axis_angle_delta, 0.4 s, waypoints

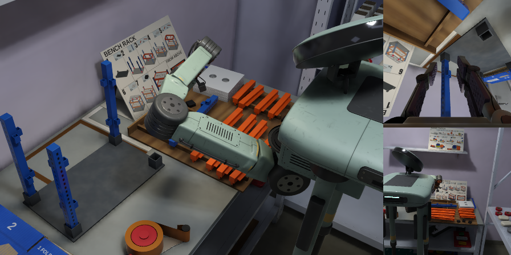R 725 -109 187, 44 38 -81, -62 78 3, 38. Base. Camera 2 837 1043, 42 -65 -63, -83 -55 2

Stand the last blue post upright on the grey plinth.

position: -2.6 -7.3 -3.3; rotation: -0.08 0.12 0.99 27.9
base: 0.0 0.0 0.0
